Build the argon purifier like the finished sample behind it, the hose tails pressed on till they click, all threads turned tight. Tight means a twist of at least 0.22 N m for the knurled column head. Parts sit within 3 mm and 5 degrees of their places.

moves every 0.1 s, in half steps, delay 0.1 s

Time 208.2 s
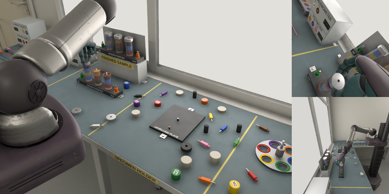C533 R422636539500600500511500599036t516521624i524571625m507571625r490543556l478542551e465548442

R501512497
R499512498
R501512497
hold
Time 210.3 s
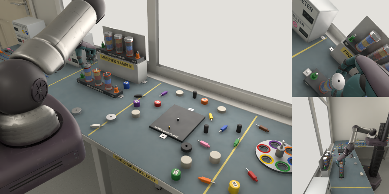C533 R422638539500600500546500589037t515519624i524572626m506571625r490543556l478542551e455548445

Rt500496500i500505500m500505500
Rt500495500i500506500m500506500r500498503l501498502
Rt500498500r500497504l500499503
Rr500498507l501498506
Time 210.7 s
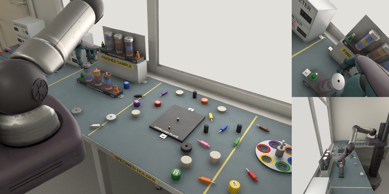C533 R422638539500600500547500588048t515515624i524578626m506578625r490541559l478540553e455548445

hold
R494500510r500499503l500500503
R484504537r500500502l500500502
R485506559r500500502
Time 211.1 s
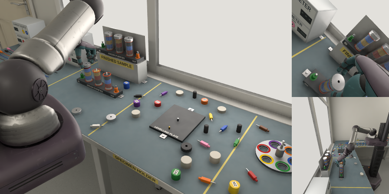C533 R421638541500600500547500588049t515515624i524578626m506578625r490540564l478540558e454550446

R501506571
R528500562t501504500r500500501l501500501
R558498541t499506500r500500501
R571496508t498507500
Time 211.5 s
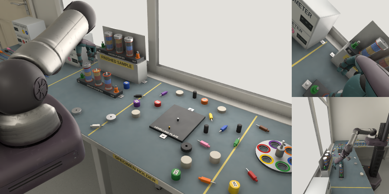C533 R422639551500600499547501588051t520512625i524578626m506578625r490540566l479539559e447558449

R569498472t494506499
R549500445502500499500t490502499
R513502426t490496500
R475502431t493492501
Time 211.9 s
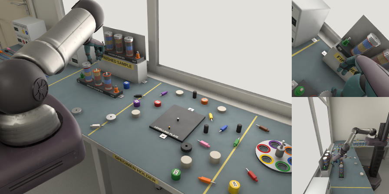C533 R431639546500600500547500588039t514524623i524579626m506578625r490540566l479539559e456553446

R446500453t497490501
R432500486t500490501
R434498521t504493500
R455498546t507497500
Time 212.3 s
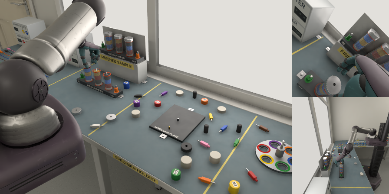C533 R423639542500600500547500588054t506510624i524579626m506578625r490540566l479539559e454551446

R487498562t509503501
R525498557t508507501
R556498538t505510500
R568498507t501511500
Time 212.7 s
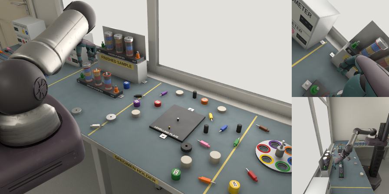C533 R422639551500600500547501588054t521509625i524579626m506578625r490540566l479539559e447558449

R568498473t496510500
R549498445t491505500
R516502427t489498500
R477502430t490492500
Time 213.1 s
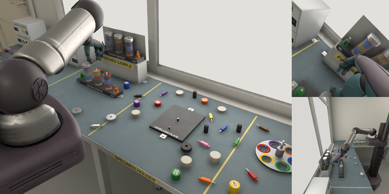C533 R431639546500600500548500588037t517526623i524579626m506578625r490540566l479539559e456553446

R445502451t494489501
R431502484t498488501
R431500521t503491501
R453498547t508495501
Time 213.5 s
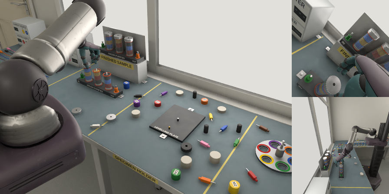C533 R423639542500600500547500588053t506510624i524579626m506578625r490540566l479539559e454551446

R485498563t510501501
R525498557t508507500
R557498539t504509500
R570496506t500509499
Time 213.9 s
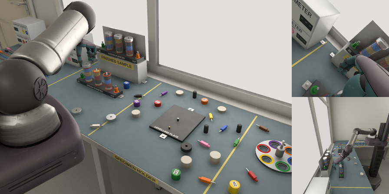C533 R422640551500600500547501588053t521510624i524579626m506578625r490540566l479539559e447558449

R567498472t496507500
R549498445t491505500
R515500425t489498500
R474502430t491493500
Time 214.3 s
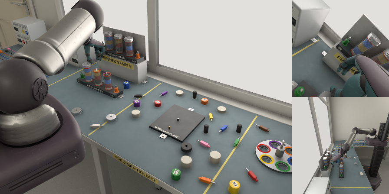C533 R431639546500600500548500588039t516525623i524579626m506578625r490540566l479539559e456553446

R442502450t494490501
R429502485t498490501
R430500519t502492501
R453498547t507496501
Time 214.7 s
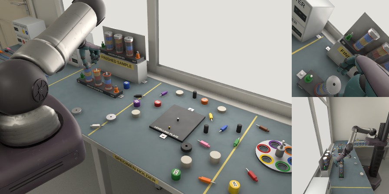C533 R423640542500600500547500588053t506510624i524579626m506578625r490540566l479539559e454551446

R485498563t509502501
R523498561t509507501
R558498541t505509500
R571496508t501510500
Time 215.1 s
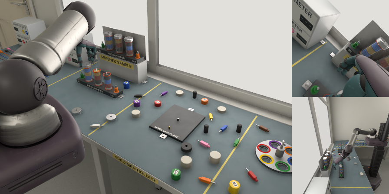C533 R422640551500600499547501588054t520509625i524579626m506578625r490540566l479539559e447559449

R571496471t497509499
R550498442t492505500
R514500423t490499500
R473502428t491494501
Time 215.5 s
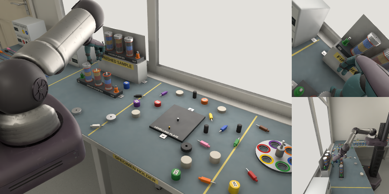C533 R431639546500600500547500588039t517524623i524579626m506578625r490540566l479539559e456553446

R441502448t494491501
R427502484t498490501
R427500521t503492500
R450498549t507496500
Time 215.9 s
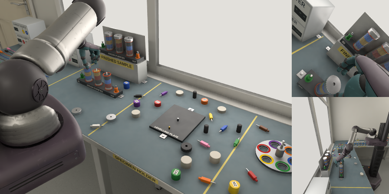C533 R423640542500600500547500588053t506511624i524579626m506578625r490540566l479539559e454551446

R485498566t509501501
R525498561t508506501
R559498540t504508500
R572498505t501508500
